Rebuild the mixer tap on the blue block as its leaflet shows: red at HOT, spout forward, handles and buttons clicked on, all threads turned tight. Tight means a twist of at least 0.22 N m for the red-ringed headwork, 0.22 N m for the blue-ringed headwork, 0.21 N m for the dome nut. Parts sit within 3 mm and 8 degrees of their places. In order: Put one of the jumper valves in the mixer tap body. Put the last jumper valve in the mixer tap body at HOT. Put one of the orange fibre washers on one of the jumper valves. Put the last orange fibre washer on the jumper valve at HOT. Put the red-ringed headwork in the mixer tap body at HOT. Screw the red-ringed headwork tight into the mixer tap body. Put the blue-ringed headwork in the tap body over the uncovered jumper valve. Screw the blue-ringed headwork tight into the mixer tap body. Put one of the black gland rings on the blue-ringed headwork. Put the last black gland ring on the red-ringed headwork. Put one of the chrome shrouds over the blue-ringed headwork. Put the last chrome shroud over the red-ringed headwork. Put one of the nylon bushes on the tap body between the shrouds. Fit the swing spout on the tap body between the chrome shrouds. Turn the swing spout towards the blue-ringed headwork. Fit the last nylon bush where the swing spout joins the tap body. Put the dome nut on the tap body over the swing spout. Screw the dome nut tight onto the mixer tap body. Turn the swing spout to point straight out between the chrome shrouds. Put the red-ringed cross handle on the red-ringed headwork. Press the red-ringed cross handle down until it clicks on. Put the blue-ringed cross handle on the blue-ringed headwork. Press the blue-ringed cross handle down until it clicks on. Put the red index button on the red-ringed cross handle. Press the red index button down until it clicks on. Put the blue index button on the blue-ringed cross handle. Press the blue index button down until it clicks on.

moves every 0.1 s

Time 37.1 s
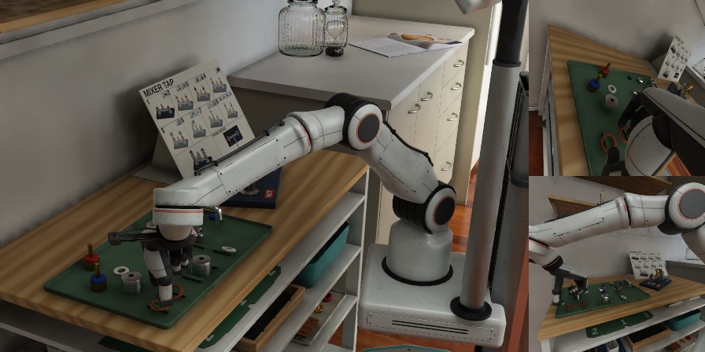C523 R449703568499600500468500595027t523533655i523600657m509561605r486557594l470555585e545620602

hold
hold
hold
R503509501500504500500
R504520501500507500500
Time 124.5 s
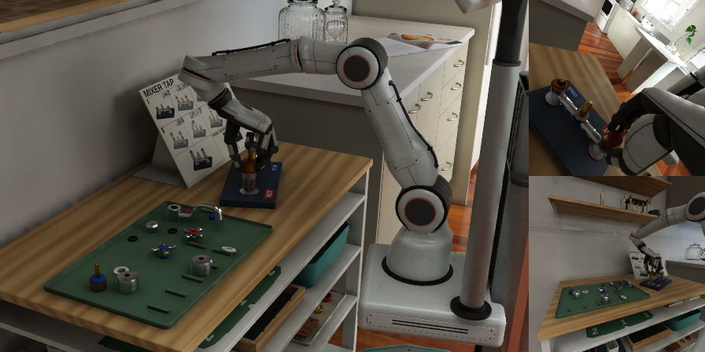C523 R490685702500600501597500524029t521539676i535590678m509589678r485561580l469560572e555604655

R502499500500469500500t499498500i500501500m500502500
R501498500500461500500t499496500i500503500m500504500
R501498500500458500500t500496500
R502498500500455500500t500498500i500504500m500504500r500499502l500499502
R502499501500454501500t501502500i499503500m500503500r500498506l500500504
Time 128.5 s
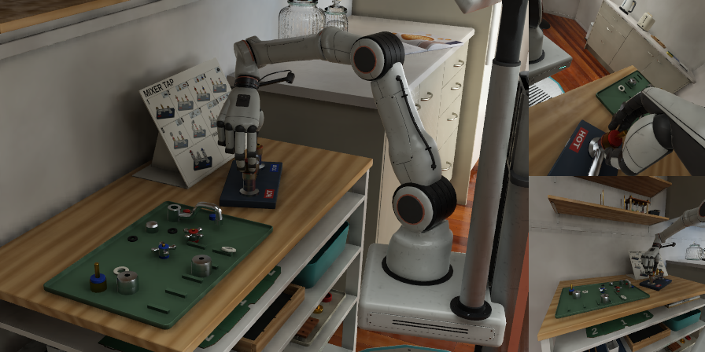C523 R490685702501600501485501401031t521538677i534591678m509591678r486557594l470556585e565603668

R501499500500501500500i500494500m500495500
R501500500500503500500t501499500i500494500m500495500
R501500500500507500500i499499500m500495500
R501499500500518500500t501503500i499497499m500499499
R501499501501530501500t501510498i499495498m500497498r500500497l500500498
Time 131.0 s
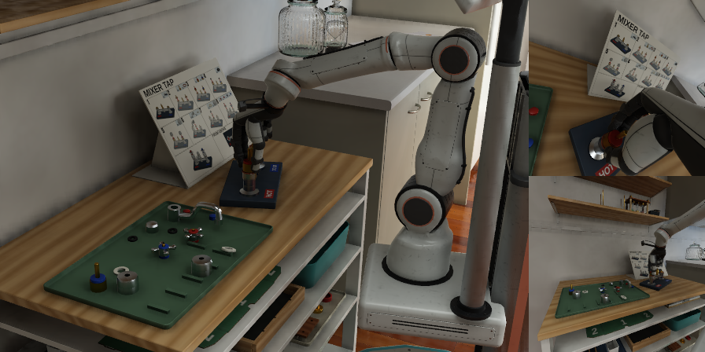C523 R489685703498600500452500588026t521540677i534588678m509587678r486561579l469559572e604594637

R502499500500536499500
R502499500500542498500
R501499499500546498500
R501499499500547498500t499515496
R501499499500546499500
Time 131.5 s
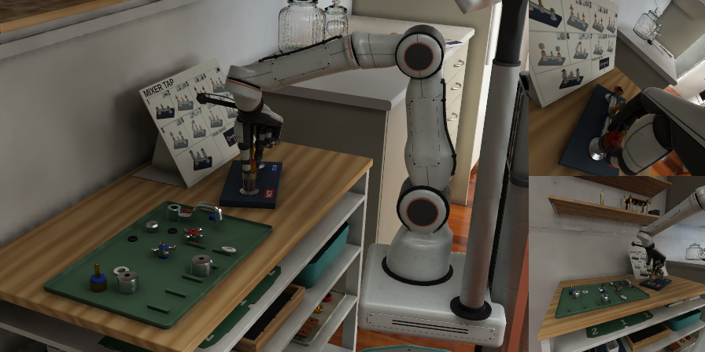C523 R490685703498600501533500595026t521539677i534587678m509587678r486561579l469559572e585594644

R501499499500546499500
R501499499499546499500
R501500499498544499500
R501500499498541499500
R501500499498539499500
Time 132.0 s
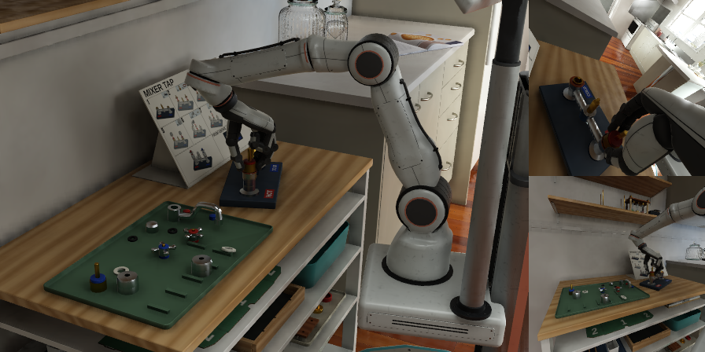C523 R490685703499600502592500540026t520539677i534587678m509587678r486561579l469559572e561601652

R500500499499530499500
R500499499499515500500
R501499499
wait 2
Rt501508498i499495499m500495498
Rt500501500i500499500m500499500
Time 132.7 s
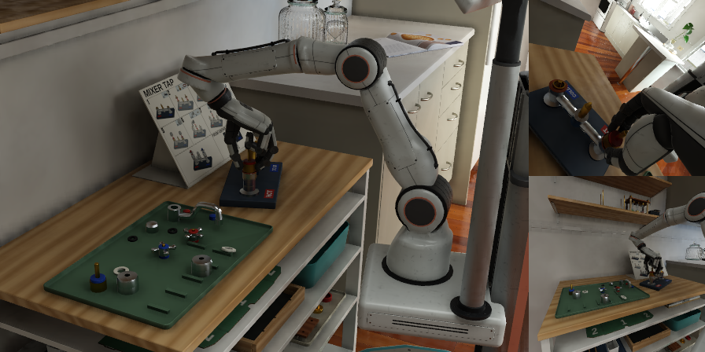C523 R490685703500600501598500519027t520539676i534587678m509587678r486561579l469559572e555605656

R501499499499497500500t500499500i500501500m500501500
R501499499499493500500t500499500i500501500m500502500
R501500499500481500500t500498500i500502500m500502500
R502500500500469500500t500497500i500502500m500503500
R502499500500461501500t500497500i499507499m500506500r500499502l500499502
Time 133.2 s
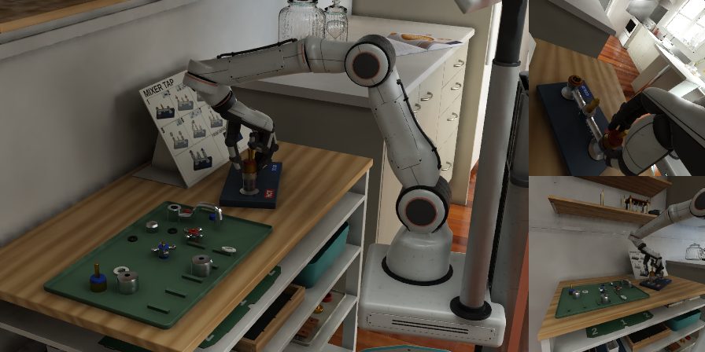C523 R490686703500600501586499551034t520536677i534591679m509591678r486561580l469559572e559602652

R501498500500457501500t501499500r500499505l500499505
R501498500500455500500t501502500i500504500r500498505l500498505
R501498500500453500500r500497509l501497508
R501498500500452501500r500499506l501498506
R501498500500453502500r499501505l500500504
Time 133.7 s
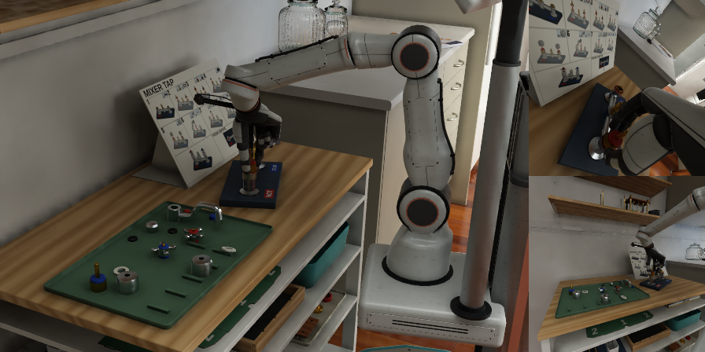C523 R490685703501600499517500599037t521537677i534596678m509596678r486558590l469556582e583595644

R501499500500453502500r500500503l501500503
R501499500500453501500
R501498500501459502500r500499502
R501498500501465502500r500499502
R501499500500470502500
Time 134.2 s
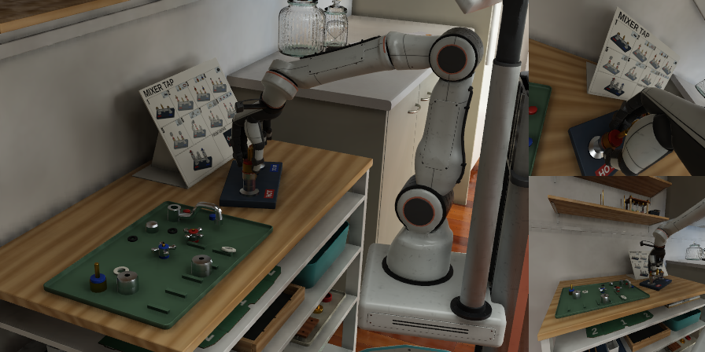C523 R490685703501600500444501583037t521537677i534596678m509596678r486557593l470556584e602594638

R501499500500473502500
R501499500500476501500
R501499501500479501500
R500499501500480501500
R500499501500480501500
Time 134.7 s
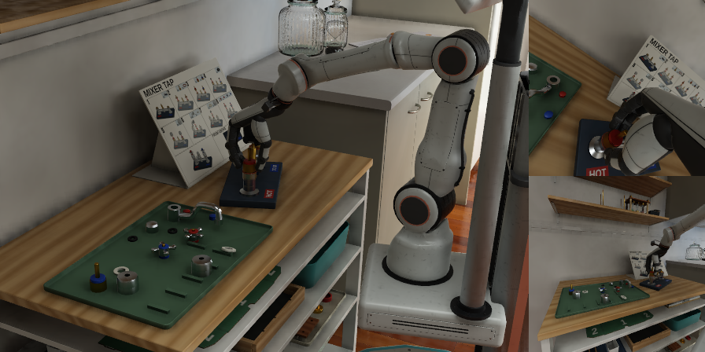C523 R490685703501600501415500552037t521537677i534596678m509596678r486557594l470556584e604594635

R500499501499479501500
R500500501499478501500
R500500500499477501500
R501500500499476501500
R500499500499474501500
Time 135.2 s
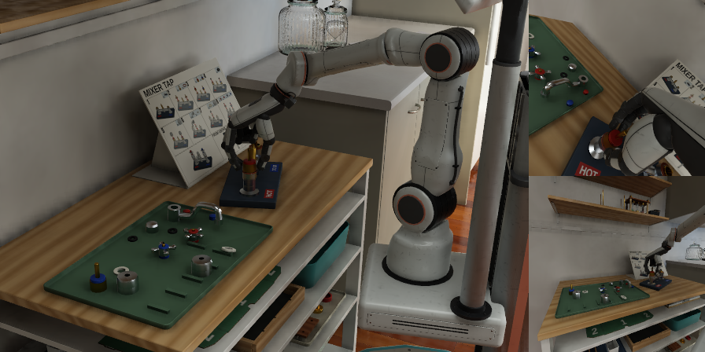C523 R490685703501600501401500511037t521537677i534596678m509596678r486557594l470556584e599594638

R500499500499472501500
R500500500499469500500
R500500501499464500500
R500500500499460500500
R500500500499457499500
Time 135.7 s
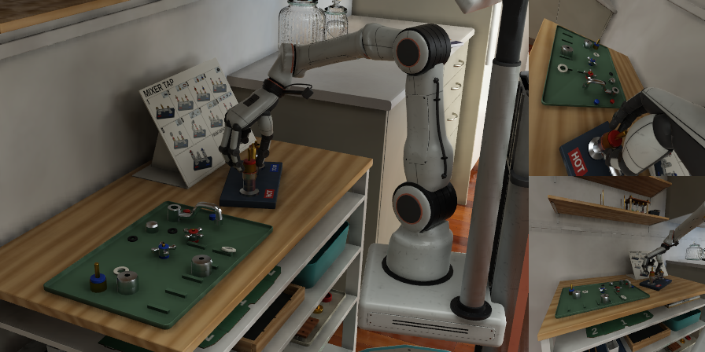C523 R489685703500600502415501447037t521537677i534596678m509596678r486557594l470556584e586595650

R500500500499455499500
R500501500498456499500
R501501499498459498500
R501501499499461498500
R500500499499469498500
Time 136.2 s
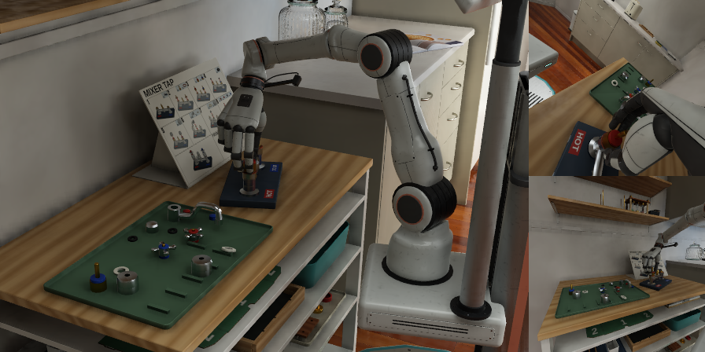C523 R489685702499600501477501403037t521537677i534596678m509596678r486557594l470556584e569601666

R500500499499484498500
R501500500
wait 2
R501500499500500500500
Rt500502500i500497500m500498500
R501499500t500505500i500494500m500494500
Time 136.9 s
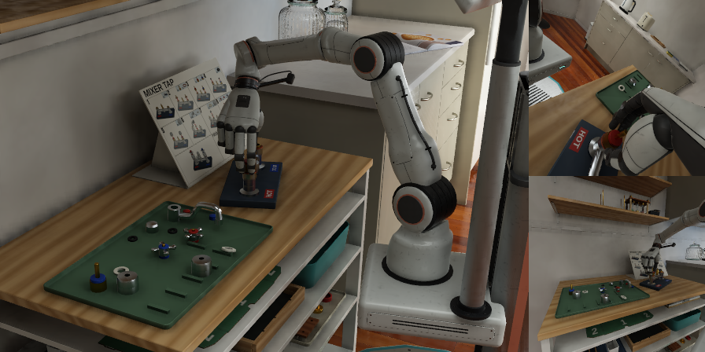C523 R489686702501600501485501401036t521537677i534595678m509595678r486557594l470556584e565603668

Ri500494500
Rt500501500i500494500m500494500
Rt500499500i500499500m500494500
R501499499500502500500m500494499
R501500500500506500500t501505499i499495499m500498499
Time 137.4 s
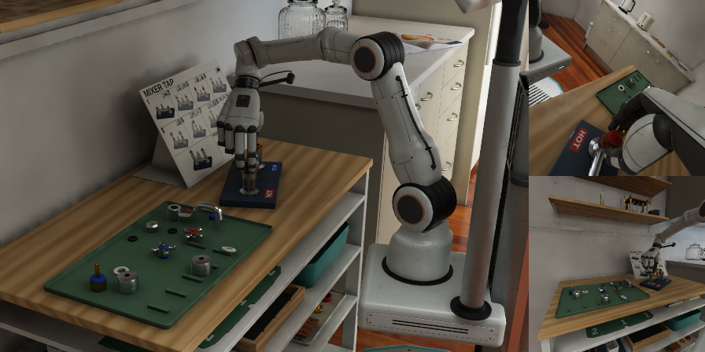C523 R489685702501600501484501401029t521538677i534590679m509587679r486557594l470556584e565603668

R501500500500516500500t502519495i498488497m500493496r500501497l500500498
R501499501500528500500t503530491i497484495m500488494r500500496l501500496
R501499501501536501500t505537487i497481493m499484492r500500496
R501499500501541501500m499484493r500500496l501501496
R502499500501543501500i497481493r500500496l501501496
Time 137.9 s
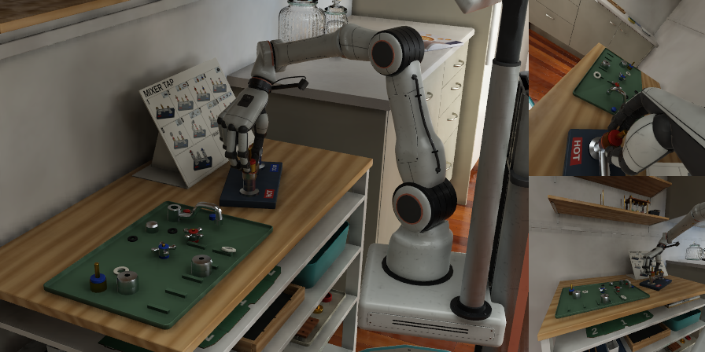C523 R489686703502600500436501423024t520541676i534588678m509586677r486557589l470556580e576598660

R502499500501544501500r500500496
R502499500502543501500r500501496l500501497
R502499500502541501500r500501496l500501497
R502499500502538502500
R502499500502535501500r499501496l500501497
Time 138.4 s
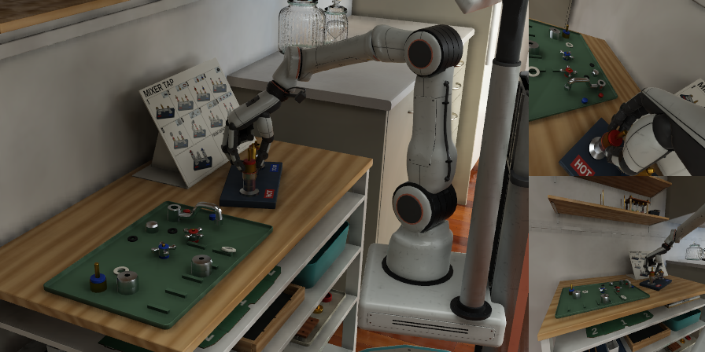C523 R489685703501600499400501490024t519542676i534588678m509586677r486558583l470558575e593594643

R502499500501530501500
R501499499501527500500
R501499499501525500500t507535487i496480493r500502499l500501499
R501499499501522500500
R501499499501521500500
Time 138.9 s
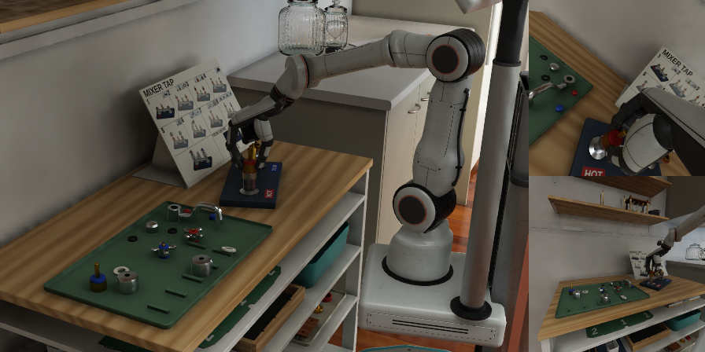C523 R490685703500600499408500540023t520542676i534588678m509586677r486560580l469560572e602594635

R501499499501520500500r499502499
R501499499501520499500
R501499499501520499500
R501499499500522499500
R501499499500524499500
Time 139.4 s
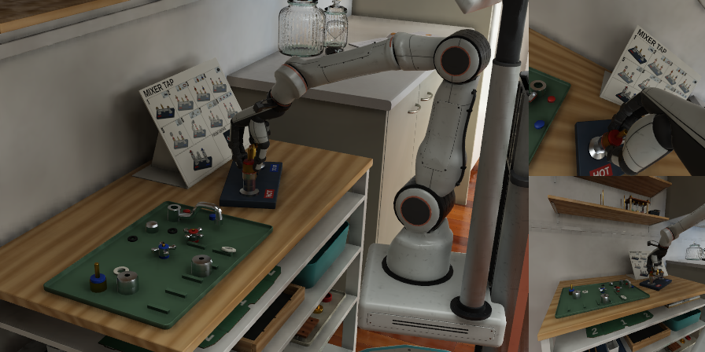C523 R490685703499600499430500572023t521542676i534589679m509586677r485561579l469560572e605595635

R501499499501528499500
R501499499501531499500
R500499500500535499500
R500499500500541499500
R500499499500546499500
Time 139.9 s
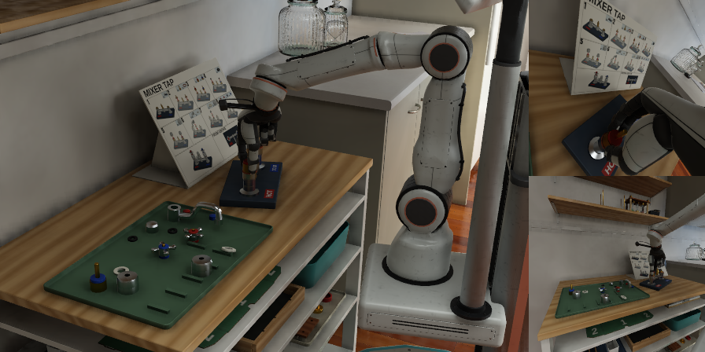C523 R490685703499600500486500599023t521542676i534589678m509585677r485561579l469560572e596594641

R500499499500547499500
R500499500500547499500
R500499500500546499500
R500499500499545499500
R500499500499544499500
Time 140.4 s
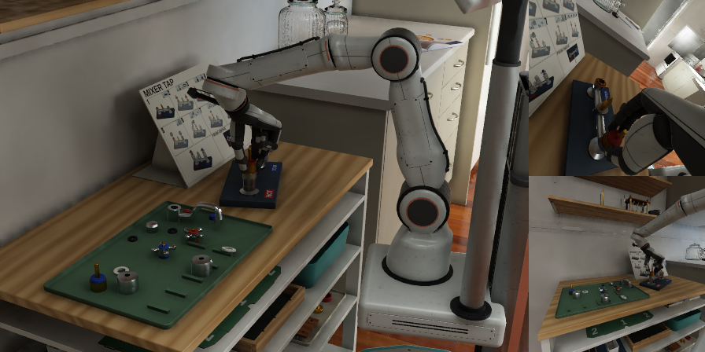C523 R490685702499600501567500574023t521542676i534589678m509585677r485561579l469560572e570598648

R500499500499542499500
R500499500499539500500
R500499500499529500500
R501499500499513500500
hold
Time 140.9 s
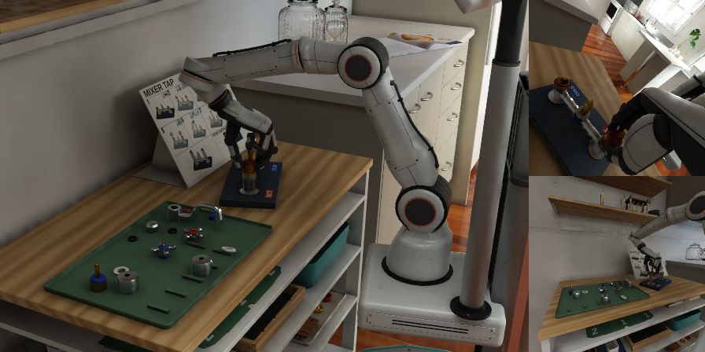C523 R490686702500600501597500526023t521542676i534589678m509585677r485561579l469560572e556604655

Rt505532489i497480493m499487495
Rt505533489
Rt502517495i498490497m500493497
Rt500501500i499500500m501500500
Rt500499500i499501500m501501500
Rt500499500i500502500m500502500
R501499500500499500500t500499500i500502500m500502500
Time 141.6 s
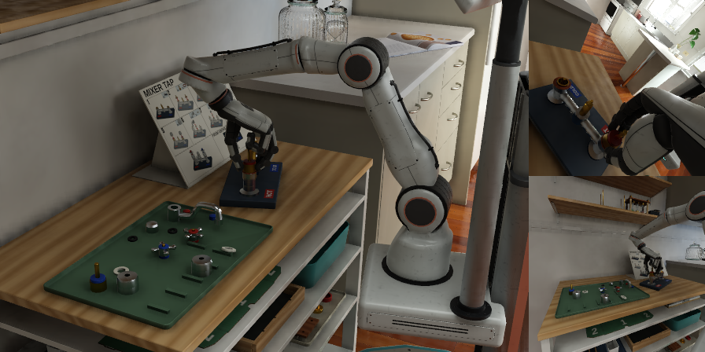C523 R490685702500600501597500526028t521539677i534591679m509587678r485561579l469560572e556604655

R501499501500498500500t500498500i500502500m500503500
R501499501500489500500t500495500i500506500m500508500r500498505l501497503
R501499500500475500500i500504499l500498504
R501499499500465500500t501499500r500497510l501497508
R501499500501460501500t501502500r500499506l501499505
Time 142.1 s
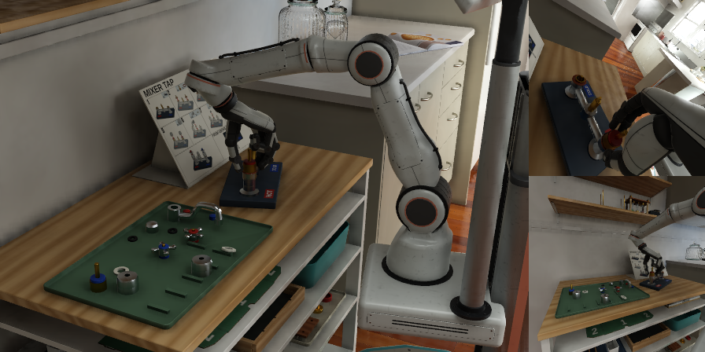C523 R490686702500600500583500556039t521535677i534596678m509595678r486559585l469557577e562601651

R501498501501457501500r500500505
R501498500500455501500r500500503l501500502
R501498500500455501500t500501500r500500503l500500502
R501499500500454501500r500500503l500500502
R501499500500452501500r500499502l500500503
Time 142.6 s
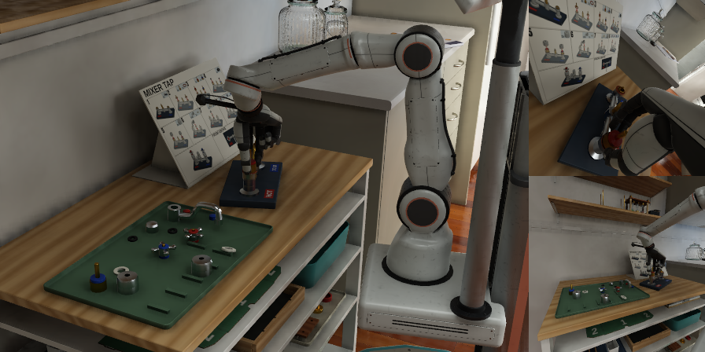C523 R490685703500600499513501599037t522537677i534596678m509596678r486558592l469556582e587594643

R501499500500453501500l501500502
R501498500501457502500r500499501
R501498500501463502500l501499501
R500498500500469502500
R500499500500474502500
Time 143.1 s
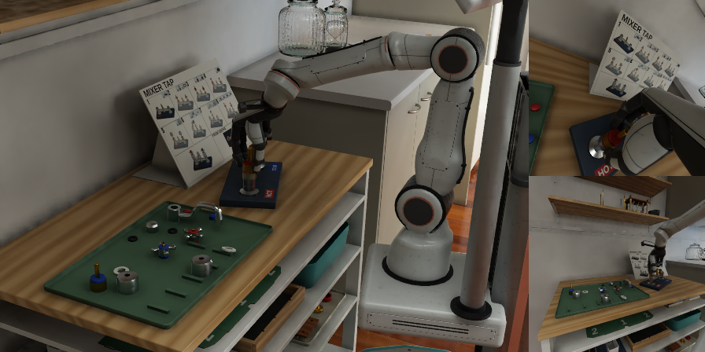C523 R490685702501600500441501581037t522537677i534596678m509596678r486557594l470555585e603594637

R500499501500478501500
R500499501500481501500
R500499501500486501500
R501499501500493501500
R501499500499498501500
